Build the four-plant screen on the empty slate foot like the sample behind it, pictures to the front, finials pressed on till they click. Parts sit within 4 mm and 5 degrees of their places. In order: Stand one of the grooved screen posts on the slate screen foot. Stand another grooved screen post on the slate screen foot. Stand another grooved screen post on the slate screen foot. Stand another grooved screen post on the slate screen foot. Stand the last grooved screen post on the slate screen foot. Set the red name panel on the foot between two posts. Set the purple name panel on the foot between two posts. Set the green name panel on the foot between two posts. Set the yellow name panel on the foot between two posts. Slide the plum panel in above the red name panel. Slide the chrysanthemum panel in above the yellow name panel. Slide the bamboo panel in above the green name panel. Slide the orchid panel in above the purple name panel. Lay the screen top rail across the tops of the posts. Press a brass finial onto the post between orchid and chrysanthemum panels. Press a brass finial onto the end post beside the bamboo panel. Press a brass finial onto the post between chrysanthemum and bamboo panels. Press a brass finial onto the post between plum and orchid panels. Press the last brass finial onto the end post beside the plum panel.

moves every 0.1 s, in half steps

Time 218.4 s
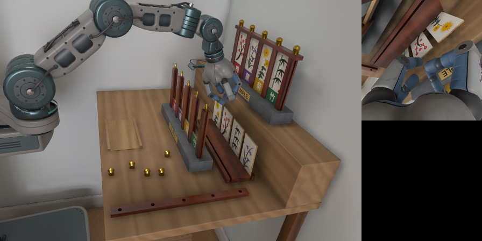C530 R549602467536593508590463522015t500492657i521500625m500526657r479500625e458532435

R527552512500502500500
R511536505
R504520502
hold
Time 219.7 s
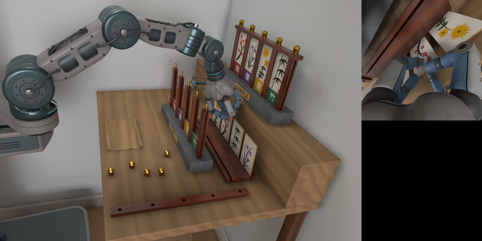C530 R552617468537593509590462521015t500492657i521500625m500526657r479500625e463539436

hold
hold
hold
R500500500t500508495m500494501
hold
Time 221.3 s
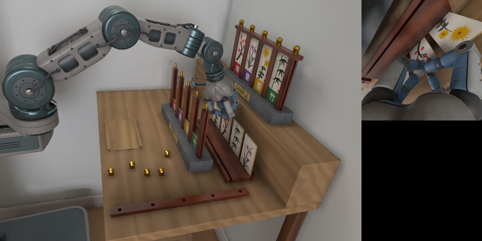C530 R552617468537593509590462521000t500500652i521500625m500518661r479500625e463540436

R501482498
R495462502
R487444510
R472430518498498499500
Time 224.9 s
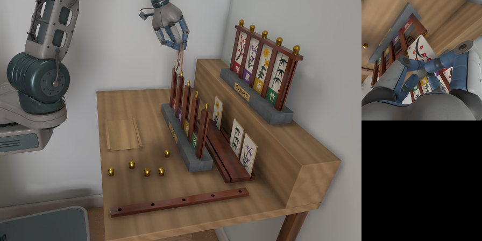C530 R504568502542590511587457523000t500500652i521500625m500518661r479500625e430512444

hold
hold
hold
R500510500501502498500
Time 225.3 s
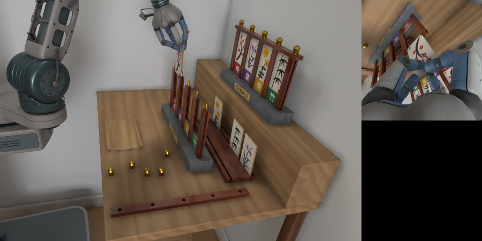C530 R504568503542590511587457523000t500500652i521500625m500518661r479500625e430512444

R500526500
R500552500502500501500
R500572500
R498584499
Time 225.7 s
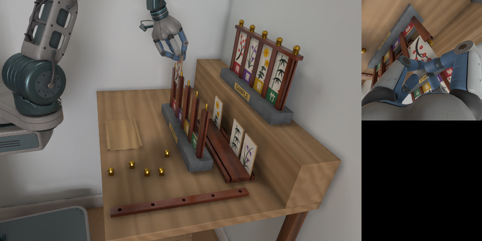C530 R505580503542590512587456522000t500500652i521500625m500518661r479500625e430513443

R498588499
R498578499
R498562499
R498542499
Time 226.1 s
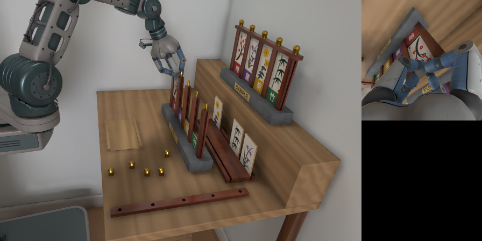C530 R504595503542590512587456522000t500500652i521500625m500518661r479500625e432516444

R500522500
R501510498
hold
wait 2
Rt500497502m500497499
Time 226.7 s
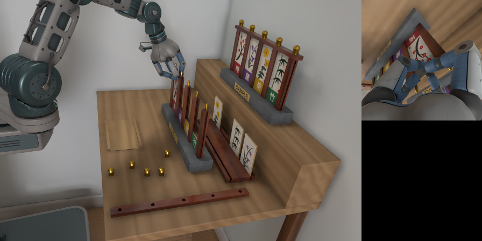C530 R504597502542590512587456522000t500500652i521500625m500518661r479500625e432517444

Rt500486508m500506500
Rt500480510
Rt500481508
Rt500499500m500505499
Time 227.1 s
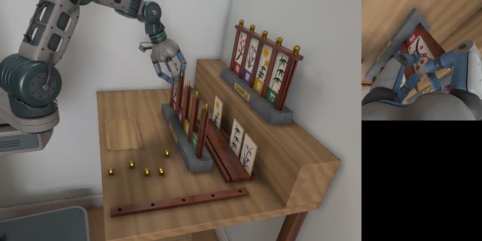C530 R504597502542590512587456522022t500482661i521500625m500523661r479500625e432517444

Rt500509496m500505499
Rt500511495m500505499
Rm500503499
Rt500503499m500501498
Rm500499498
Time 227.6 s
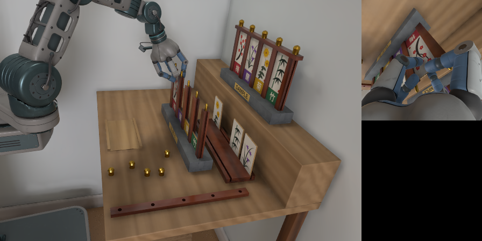C530 R504597502542590512587456522017t500492657i521500625m500528659r479500625e432517444

hold
Rm500499499
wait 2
R500492500
R500480500
R502464501
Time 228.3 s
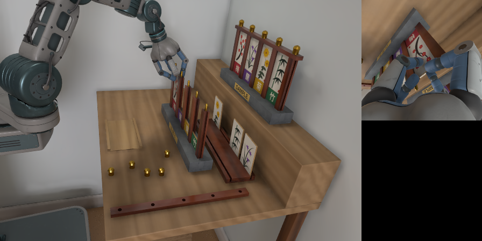C530 R504596502542590512587456522015t500492657i521500625m500526658r479500625e432516444

R505450498
R522446494e506502496
R541452492499502502500
R566472485
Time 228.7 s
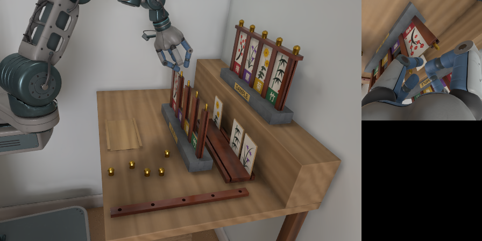C530 R508585501542590512588457522015t500492657i521500625m500526658r479500625e433516443

R585490481497502501500
R594510476
R596524475500502500500
R592540475500502500500
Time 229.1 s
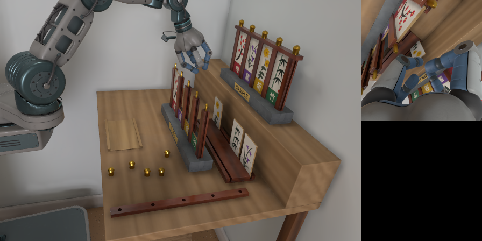C530 R527586497541591510588458521015t500492657i521500625m500526658r479500625e444521447

R585552476
R573564478500502500500
R562570479
R542570488e534544502
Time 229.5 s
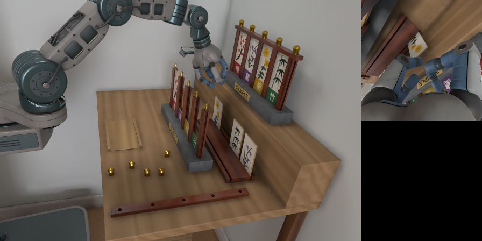C530 R543599492540591509589459520015t500492657i521500625m500526658r479500625e456529449

R527562492
R513544495
R504526500
R497512501500500500500
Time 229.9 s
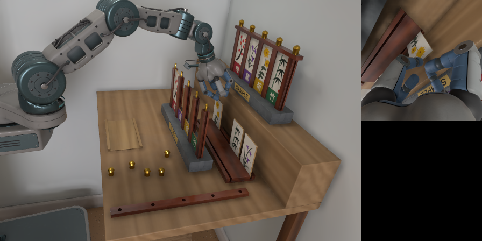C530 R547609490540591509589459520015t500492657i521500625m500526658r479500625e460535449

hold
R500500500
hold
R501500498
hold
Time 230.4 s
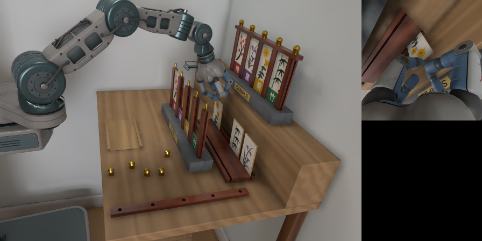C530 R547609490540591509589459520015t500492657i521500625m500526658r479500625e460535449

hold
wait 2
R501510498
R499520497
R498530499
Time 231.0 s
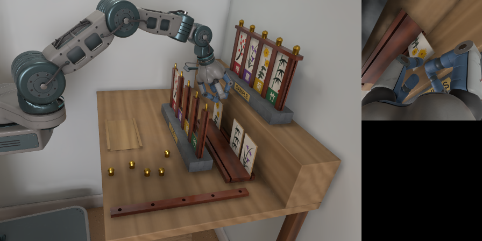C530 R547611490540591509589459520015t500492657i521500625m500526658r479500625e460536449

R499534502
R500528500
R500520500
hold
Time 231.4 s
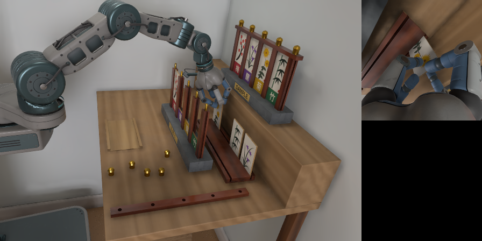C530 R547617490540591509589459520015t500492657i521500625m500526658r479500625e461537449

hold
hold
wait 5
Rt500508495m500494501
hold
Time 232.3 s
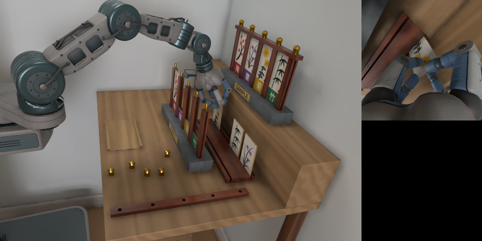C530 R547617490540591509589459520015t500492657i521500625m500526658r479500625e461538449

hold
Rm500494500
Rm500494500
Rt500501499
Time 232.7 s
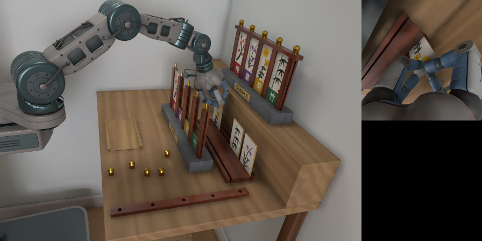C530 R547617490540591509589459520002t500499652i521500625m500520659r479500625e461538449

Rt500502498m500494500
Rm500494499
Rt500503498m500493499
hold
Rt500504498
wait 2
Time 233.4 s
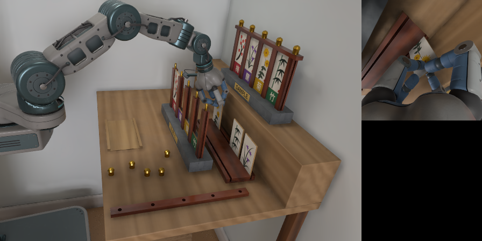C530 R547617490540591509589459520000t500500652i521500625m500518661r479500625e461538449

R499492502
R498480499
R495462496
R491444491
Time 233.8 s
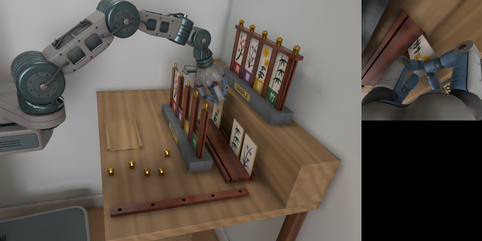C530 R546612490540591509589459520000t500500652i521500625m500518661r479500625e460536449

R481428483
R469418471
R458416457500498500500
R452418450
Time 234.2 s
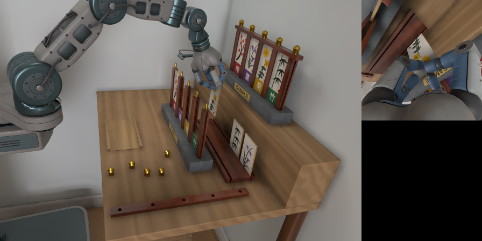C530 R539595483541591510588458521000t500500652i521500625m500518662r479500625e452526443

R451420448500498500500e446458448
R451420448e447462451
R453416449500498500500e448462453
R456414450e451466457
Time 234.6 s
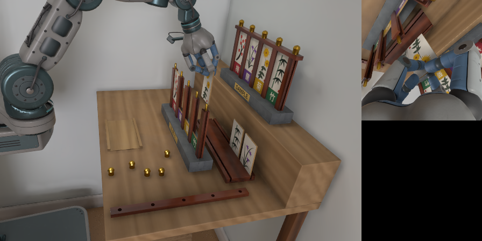C530 R529577472541590511588457522000t500500652i521500625m500518662r479500625e441517432

R456414452
R457416455500498500500
R455430458
R458448462
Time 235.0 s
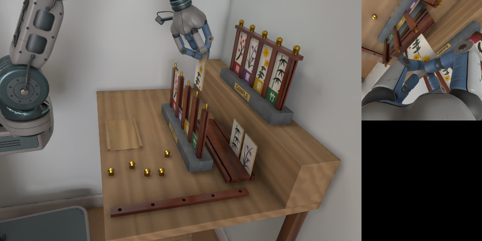C530 R519562463542590511587457522000t500500652i521500625m500518662r479500625e430511424

R468468473
R479486484
R487498494
R496500500
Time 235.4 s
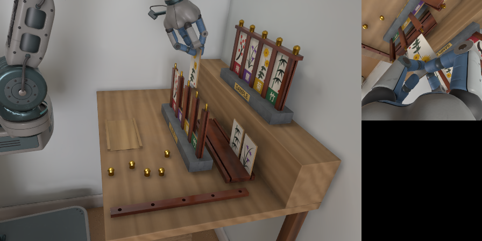C530 R515559460541590511587457523000t500500652i521500625m500518662r479500625e425509420

R500500500
hold
hold
R501504498
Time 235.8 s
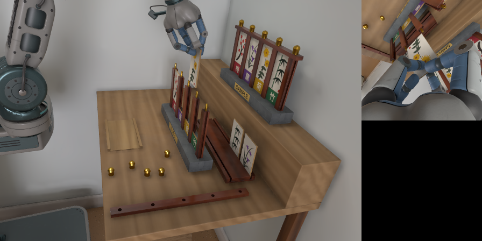C530 R515559460541590511588457523000t500500652i521500625m500518662r479500625e425509420

R503508497501498498500
R503518497
R501526498
R500526500
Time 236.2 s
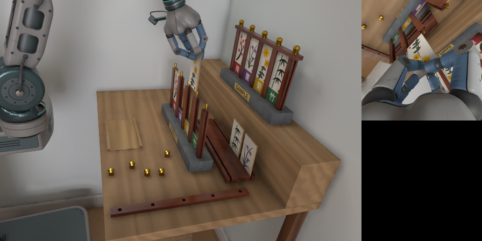C530 R516563460542590512587457523000t500500652i521500625m500518662r479500625e425509419

R500522500
R500516500
R500514500
R500514500
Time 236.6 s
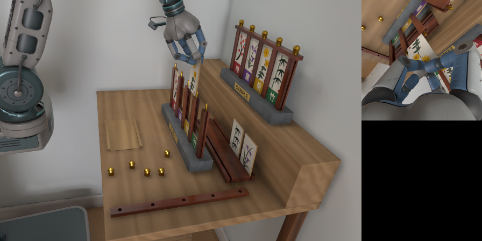C530 R516567460542590512587457523000t500500652i521500625m500518662r479500625e425509419

R500512500
R500508500
hold
hold
hold
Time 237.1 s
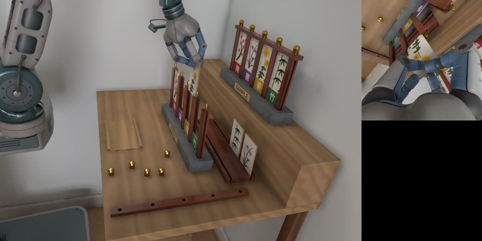C530 R516568460542590512587457523000t500500652i521500625m500518662r479500625e425510419

R498510499
R497526501501500498500
R497552501
R498572499
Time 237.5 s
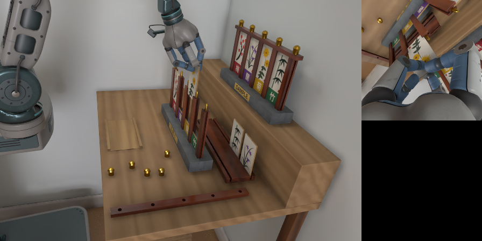C530 R515574460542590512587456523000t500500652i521500625m500518662r479500625e424510419

R501586498
R500588500
R498578499
R498562499e513514506
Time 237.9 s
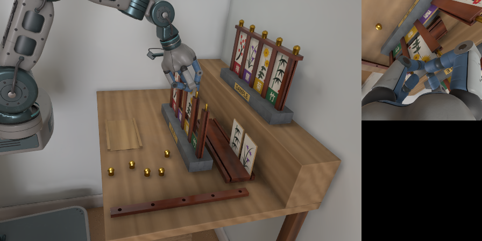C530 R516591460542590512587456523000t500500652i521500625m500518662r479500625e427512420

R498540499e506514501
R500522500
R500508500
hold
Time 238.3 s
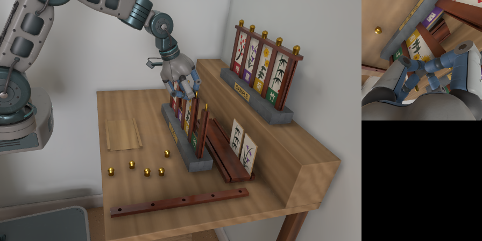C530 R515597460542590512587456523000t500500652i521500625m500518662r479500625e428514420

R500500500
hold
hold
Rt500497502m500498499
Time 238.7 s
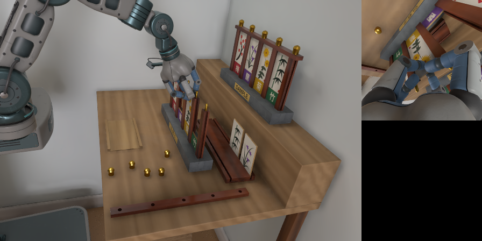C530 R515597460542590512587456523000t500501652i521500625m500518662r479500625e428514420

Rt500486508m500506500
Rt500480510
Rt500481508
Rt500499500m500506500
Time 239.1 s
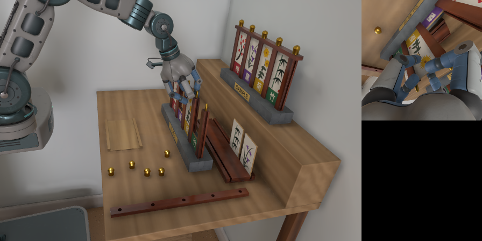C530 R515597460542590512587456523022t500482661i521500625m500523661r479500625e428514420

Rt500508496m500506499
Rt500511496m500506499
Rt500506497m500503499
Rm500500498
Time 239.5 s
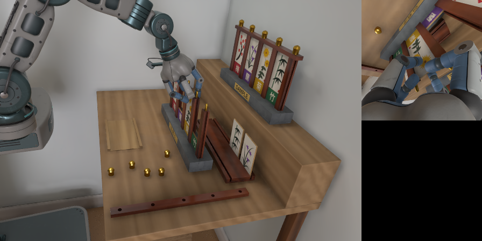C530 R515597460542590512587456523019t500491657i521500625m500529660r479500625e428514420

Rt500501499m500498498
Rm500498498
Rm500498498
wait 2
R500492500
R500482500
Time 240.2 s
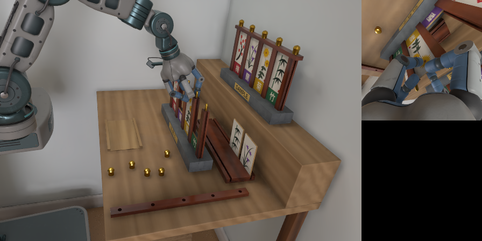C530 R515596460543590512587456523015t500492656i521500625m500526657r479500625e428514420

R502464501
R504452500
R521446496499500502500
R542452494498500504500
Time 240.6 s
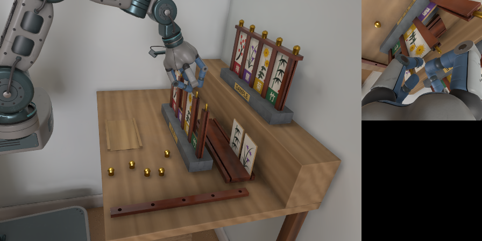C530 R518586459542590512587456523015t500492656i521500625m500526657r479500625e427512419

R568472490498502505500
R584492487498502505500
R593510478498502504500
R594526471498502504500
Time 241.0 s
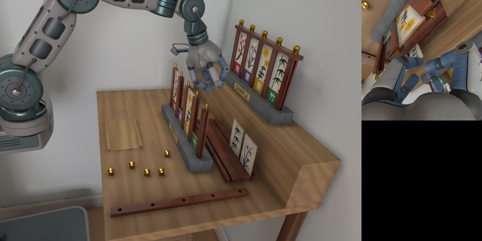C530 R536586455538592510589460523015t500492656i521500625m500526657r479500625e441517423

R587542466498502504500
R581554466498502504500
R570562465498502504500
R559568469498502504500
